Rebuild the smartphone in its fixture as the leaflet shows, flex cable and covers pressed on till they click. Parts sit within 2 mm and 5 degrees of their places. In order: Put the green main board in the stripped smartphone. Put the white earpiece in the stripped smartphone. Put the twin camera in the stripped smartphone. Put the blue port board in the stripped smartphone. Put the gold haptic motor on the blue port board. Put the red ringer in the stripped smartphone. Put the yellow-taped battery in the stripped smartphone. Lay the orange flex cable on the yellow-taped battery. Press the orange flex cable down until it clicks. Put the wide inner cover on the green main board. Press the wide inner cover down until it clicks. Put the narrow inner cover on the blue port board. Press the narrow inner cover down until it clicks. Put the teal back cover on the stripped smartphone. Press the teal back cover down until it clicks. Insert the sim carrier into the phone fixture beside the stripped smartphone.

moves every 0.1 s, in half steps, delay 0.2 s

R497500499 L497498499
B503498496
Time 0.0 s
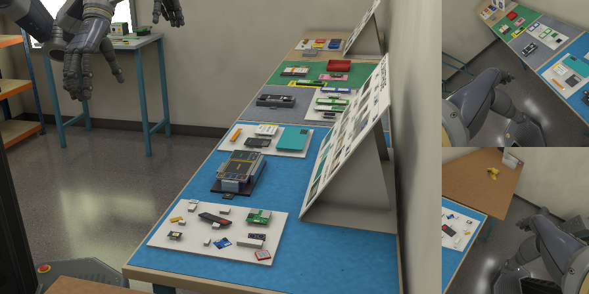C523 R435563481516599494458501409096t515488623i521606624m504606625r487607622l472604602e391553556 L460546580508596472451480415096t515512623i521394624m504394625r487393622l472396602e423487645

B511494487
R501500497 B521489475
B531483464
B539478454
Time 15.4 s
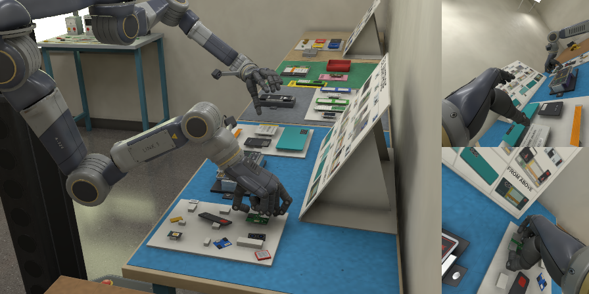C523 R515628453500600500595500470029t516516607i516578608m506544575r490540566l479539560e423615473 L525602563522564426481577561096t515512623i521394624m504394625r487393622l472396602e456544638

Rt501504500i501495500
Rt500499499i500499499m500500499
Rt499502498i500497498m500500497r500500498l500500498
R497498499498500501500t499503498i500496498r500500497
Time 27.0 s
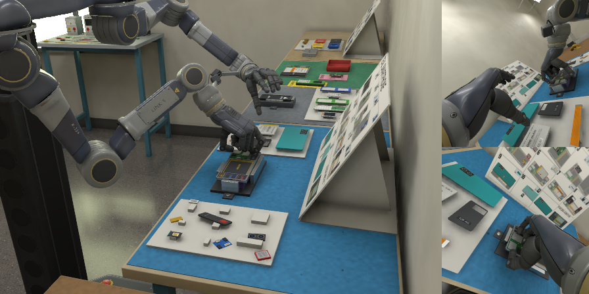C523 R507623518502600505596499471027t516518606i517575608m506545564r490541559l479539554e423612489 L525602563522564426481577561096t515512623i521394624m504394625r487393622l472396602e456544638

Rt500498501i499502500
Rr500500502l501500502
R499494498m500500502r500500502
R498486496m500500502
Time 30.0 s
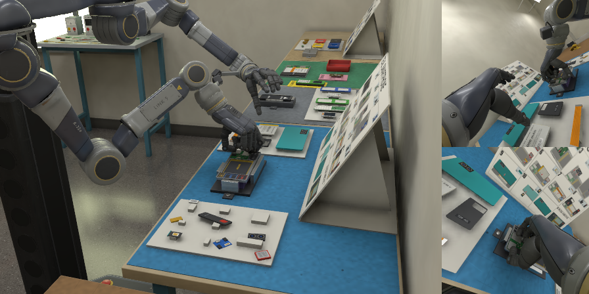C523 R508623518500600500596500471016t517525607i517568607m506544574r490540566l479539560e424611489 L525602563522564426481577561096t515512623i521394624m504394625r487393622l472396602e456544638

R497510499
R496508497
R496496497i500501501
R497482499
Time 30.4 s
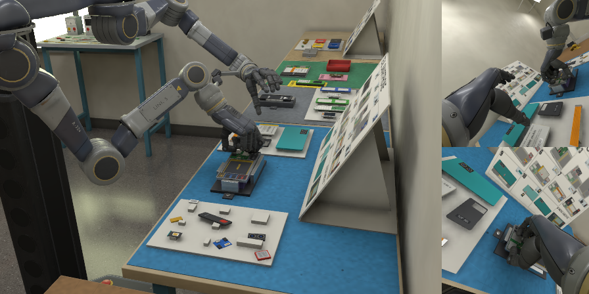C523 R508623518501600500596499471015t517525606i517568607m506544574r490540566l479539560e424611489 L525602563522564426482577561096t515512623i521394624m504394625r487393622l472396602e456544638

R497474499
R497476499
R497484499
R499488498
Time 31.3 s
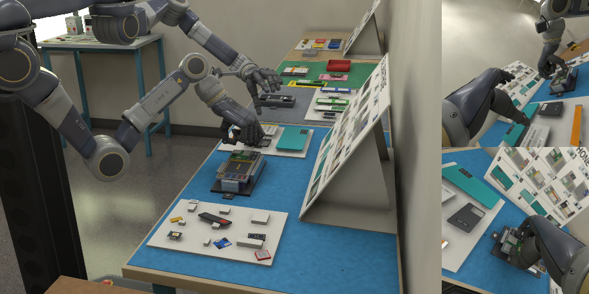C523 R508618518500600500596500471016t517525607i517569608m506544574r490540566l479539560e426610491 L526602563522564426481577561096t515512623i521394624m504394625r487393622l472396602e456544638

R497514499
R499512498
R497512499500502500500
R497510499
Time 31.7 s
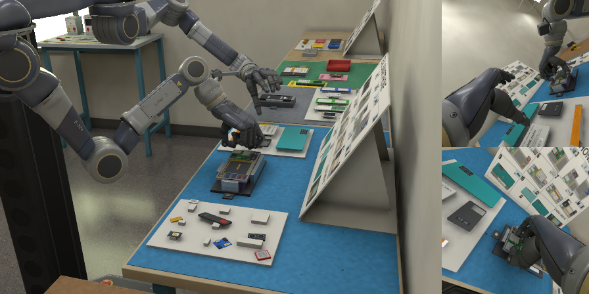C523 R507620518500600500596500471016t517525607i517569608m506544574r490540566l479539560e425610490 L525602563522564426481577561096t515512623i521394624m504394625r487393622l472396602e456544638

R497508499500498500500
R496508497
R496508497
R497510499
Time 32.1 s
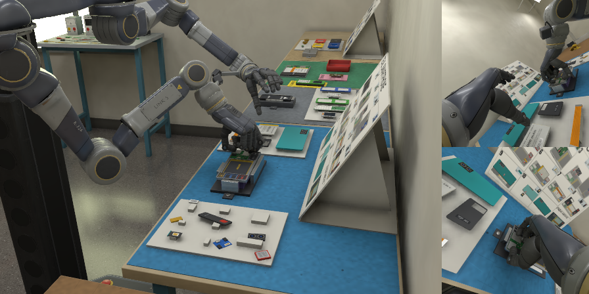C523 R507623518500600500596500471016t517525607i517569608m506544574r490540566l479539560e424611490 L525602563522564426481577561096t515512623i521394624m504394625r487393622l472396602e456544638

R497512499i500499500
R496508497i500499501
R496496497
R496482497
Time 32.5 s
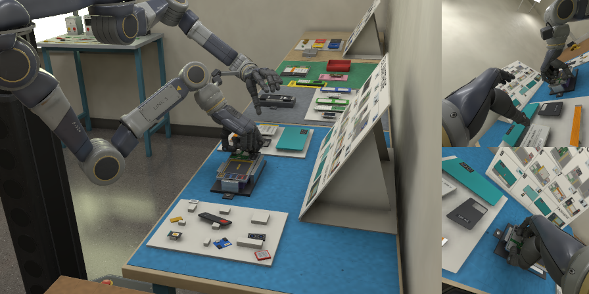C523 R508623518501600500596499471016t517525606i517569607m506544574r490540566l479539560e424611489 L525602563522564426482577561096t515512623i521394624m504394625r487393622l472396602e456544638

R497474499i499501501e507492512
R497476499
R497484499
R499490498
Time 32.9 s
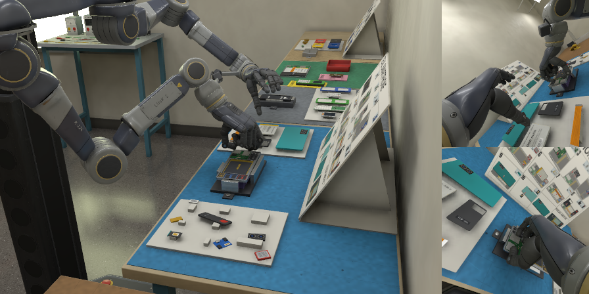C523 R507620518500600500596500471016t517525607i517568608m506544574r490540566l479539560e425610491 L526602563522564426481577561096t515512623i521394624m504394625r487393622l472396602e456544638

R499494498i500500499
hold
hold
hold
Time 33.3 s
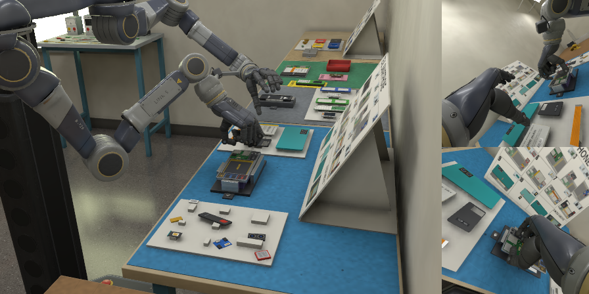C523 R507618518500600500596500471016t517525607i517569608m506544574r490540566l479539560e426610491 L525602563522564426481577561096t515512623i521394624m504394625r487393622l472396602e456544638

R497506499
R497514499
R497516499
R497514499500502500500
R497512499
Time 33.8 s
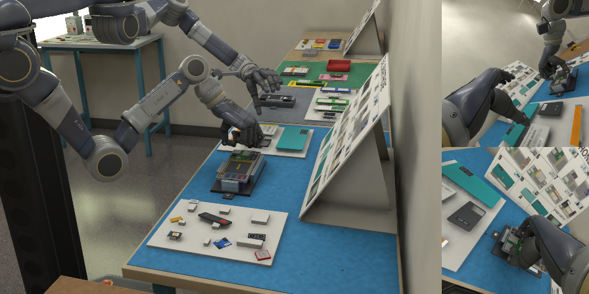C523 R507619518500600500596500471016t517525607i517569607m506544574r490540566l479539560e425610491 L525602563522564426481577561096t515512623i521394624m504394625r487393622l472396602e456544638

R497508499
R497506499
R497508499502498499500
R497508499
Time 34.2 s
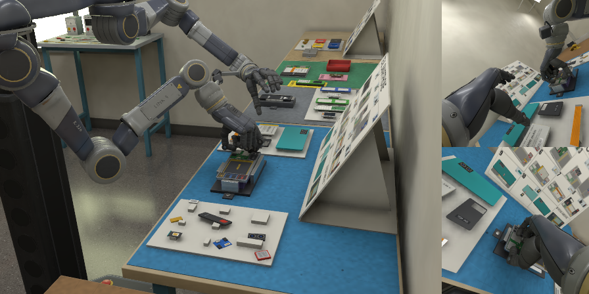C523 R507622518500600500595500470016t517525607i517569607m506544574r490540566l479539560e424611490 L525602563522564426481577561096t515512623i521394624m504394625r487393622l472396602e456544638

R496510497
Ri500500501
R499508498
R499496498
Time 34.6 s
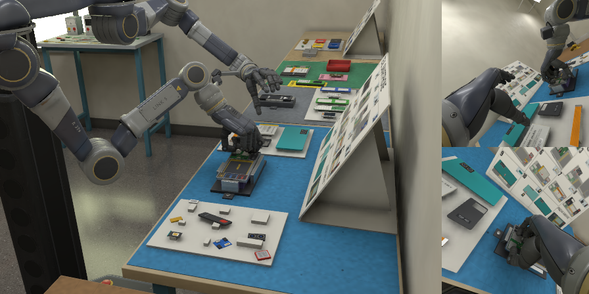C523 R507623518501600500596500471016t517525606i517569607m506544574r490540566l479539560e423611490 L525602563522564426482577561096t515512623i521394624m504394625r487393622l472396602e456544638

R496482497
R497474499
R497476499
R497484499
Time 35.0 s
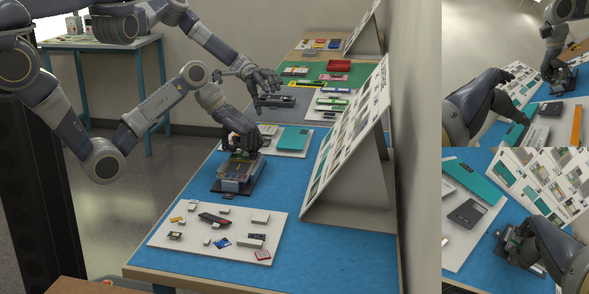C523 R507622518500600500596500471016t517525606i517569608m506544574r490540566l479539560e424611490 L526602563522564426481577561096t515512623i521394624m504394625r487393622l472396602e456544638

R497490499
R499494498
hold
hold
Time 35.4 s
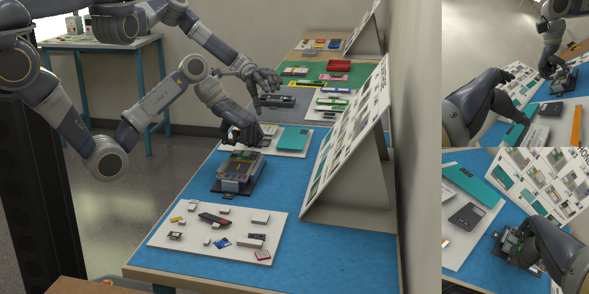C523 R507618518500600500596500471016t517525607i517569608m506544574r490540566l479539560e426610491 L525602563522564426482577561096t515512623i521394624m504394625r487393622l472396602e456544638

hold
R489490488500492500500t500503499i500497499
R481484474500480500500t501514495i502487494m500500498r500500498l500500498
R467490452500462500500t500504499i500496499m500499500r500500499l501500500
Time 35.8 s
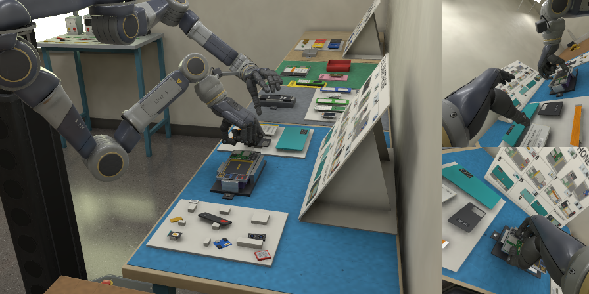C523 R507617517500600500596500474015t517525606i517568608m506544574r490540566l479539560e425610491 L526602563522564426481577561096t515512623i521394624m504394625r487393622l472396602e456544638

R454500432500448500500t501513495i502489495m500500498r500500498l501500498
R448504421500442500500t500496503i499504503m500500501r500500501l500500501
R447504419500438500500t500501500i500497500m500501500r500501500l500500499
R447504419500438500500t500492503i499506503m500500502r500500501l500500501
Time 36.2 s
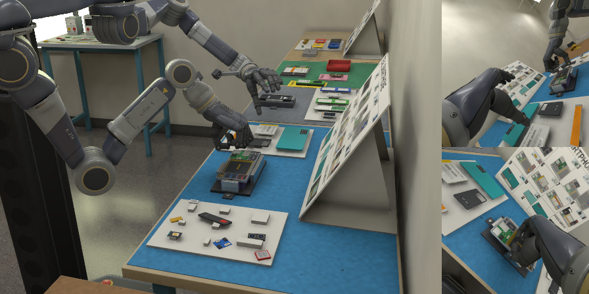C523 R500616506500600500600500503000t518537603i519558604m506543572r490540565l479539558e420614484 L525602563522564426482577561096t515512623i521394624m504394625r487393622l472396602e456544638

R447504422500438500500i499504502
R447504422500436500500m500500501
R448506421500436500500
R450506425500440500500
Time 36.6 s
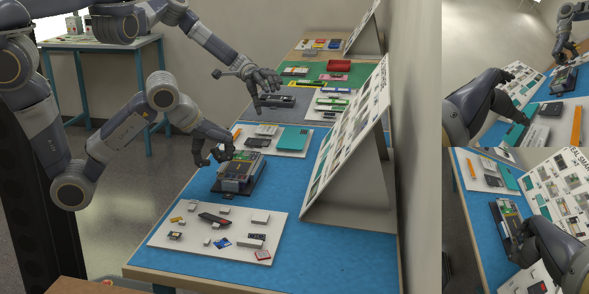C523 R489617488500600500588500548008t518530606i518564608m506543574r490540566l479539559e412618475 L525602563522564426482577561096t515512623i521394624m504394625r487393622l472396602e456544638

R454508432501446502500
R467522452499462503500
R481534474498478501500
R490534490
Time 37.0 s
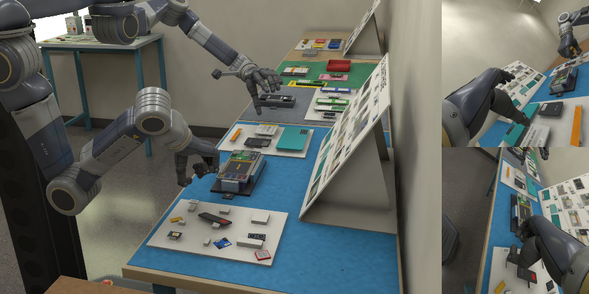C523 R479619472501600501561499579010t518529606i518564608m506543574r490540566l479539559e413618470 L525602563522564426481577561096t515512623i521394624m504394625r487393622l472396602e456544638

R496526497
R499518498
R499508498
R499502498
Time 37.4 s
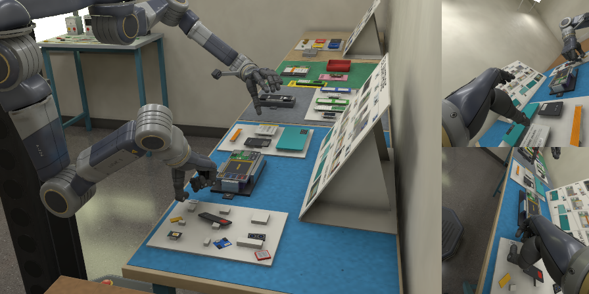C523 R478626470500600500555500583010t518529606i518564608m506543574r490540566l479539559e410619469 L525602563522564426481577561096t515512623i521394624m504394625r487393622l472396602e456544638

hold
R497500499
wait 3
R498506501
R498514501
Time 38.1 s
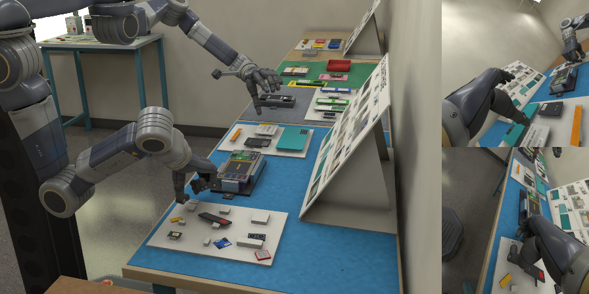C523 R478627470500600500556500583010t518529606i518564608m506543574r490540566l479539559e409619469 L525602563522564426481577561096t515512623i521394624m504394625r487393622l472396602e456544638

R497516499
R499512498
hold
hold
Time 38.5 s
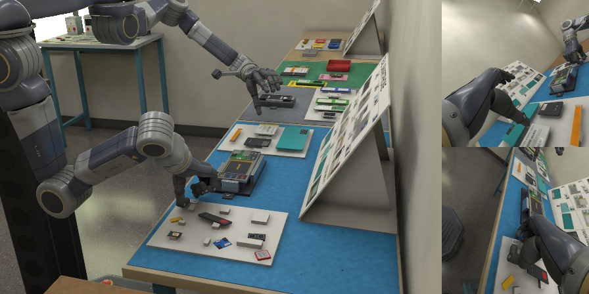C523 R478630470500600500556500583010t518529606i518564608m506543574r490540566l479539559e408619470 L525602563522564426481577561096t515512623i521394624m504394625r487393622l472396602e456544638

hold
Rt500505500i501495500
hold
R497500499i501495500
Ri500495500
Rt499501500i500495500
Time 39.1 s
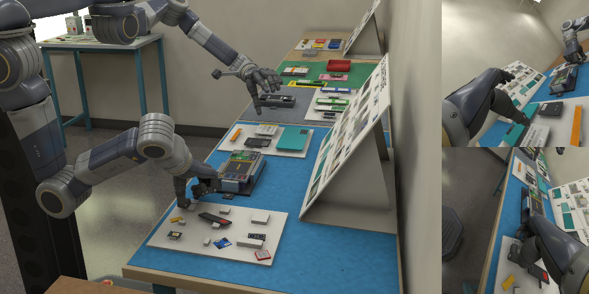C523 R478630470500600500556500583005t518532606i518561608m506543574r490540566l479539559e407619470 L525602563522564426481577561096t515512623i521394624m504394625r487393622l472396602e456544638

Rt499502500i500495500
Rt500499500i500499499
Rt501502498i501497497m500500498r500500498l500500499
R497496499m500500497r500500497l501500497
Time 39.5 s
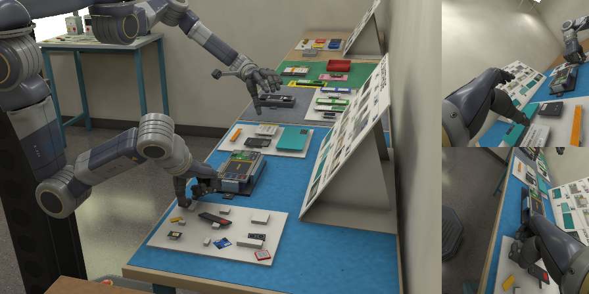C523 R478630471500600500556500583001t517534607i518557609m506543574r490540566l479539559e407619470 L525602563522564426481577561096t515512623i521394624m504394625r487393622l472396602e456544638

R497490499t501505498i501496498m500500497
R497482499t500504498m500500497r500500497l501500497
R499478498m500500497r500500497
R499480498m500500497l500500498
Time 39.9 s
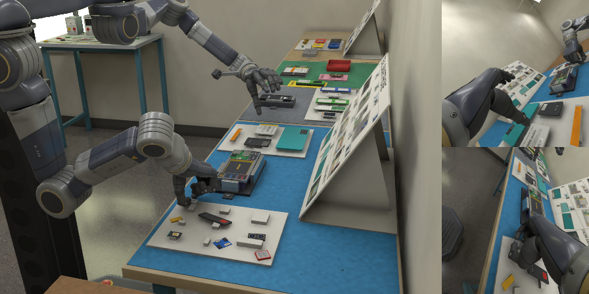C523 R478629471500600500556500583001t518534606i519557608m506543572r490540563l479539557e408619470 L525602563522564426481577561096t515512623i521394624m504394625r487393622l472396602e456544638

Rm500500497r500501497l500501498
hold
Rm500500497l500501499
hold
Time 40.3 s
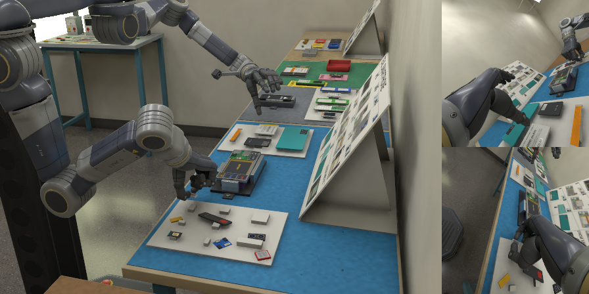C523 R478626470500600500556500583001t518534606i519557608m506544568r491540560l479539554e410619469 L526602563522564426481577561096t515512623i521394624m504394625r487393622l472396602e456544638

Rm500501498r499501499l501499500
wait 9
R497476499
R502454504
R519452524502496504500
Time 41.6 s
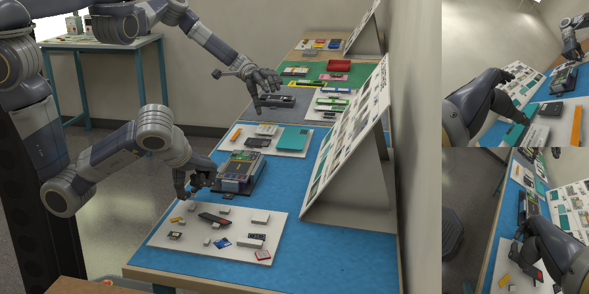C523 R478626470500600500556500583002t518534606i519557608m506545564r490541558l479539553e410619469 L525602563522564426481577561096t515512623i521394624m504394625r487393622l472396602e456544638

R536462546502492508500e560480488
R552478563502488512500e562476492
R559492573502488512500
R562498578502488512500
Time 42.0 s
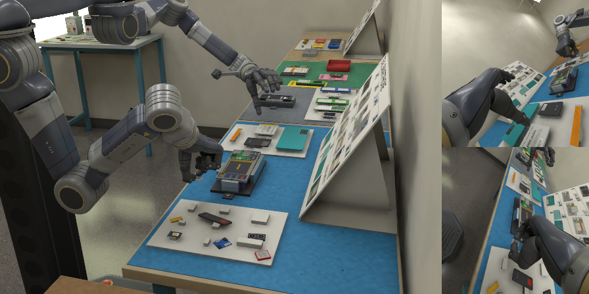C523 R482617476497600500553501585002t518534606i519557608m506545564r490541558l479539553e420616468 L525602563522564426482577561096t515512623i521394624m504394625r487393622l472396602e456544638

R562500578502488512500
R561500576501488511500
R563500575501488511500
R564500577501488511500
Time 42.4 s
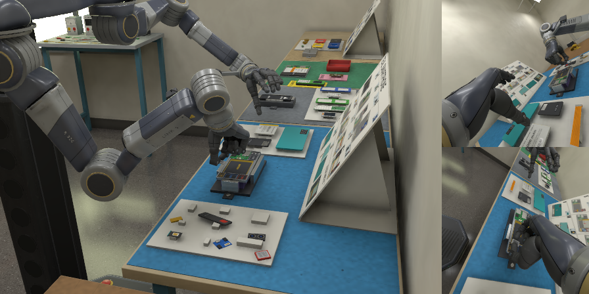C523 R496616493486599501544506589002t518534606i519557608m506545564r490541558l479539553e433609470 L526602563522564426481577561096t515512623i521394624m504394625r487393622l472396602e456544638

R561500576501488511500
R554504566503488510500
R543508554502490508500
R524518532
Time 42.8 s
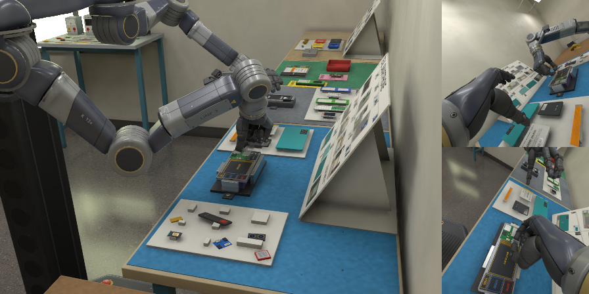C523 R509616510476597499535510593002t518534606i519557608m506545564r490541558l479539553e447597476 L526602563522564426481577561096t515512623i521394624m504394625r487393622l472396602e456544638

R508524511
R500520500
R496510497
R496504497
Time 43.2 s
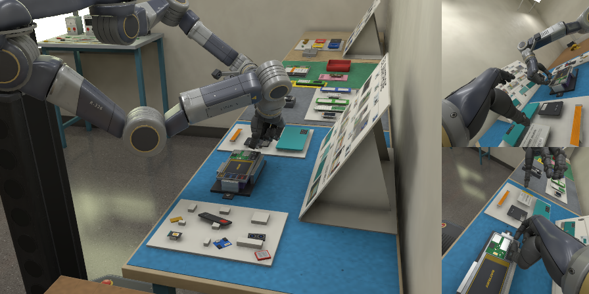C523 R516619518472596498530511595002t518534606i519557608m506545564r490541558l479539553e453590479 L526602563522564426481577561096t515512623i521394624m504394625r487393622l472396602e456544638

hold
hold
R497504499
R497510499
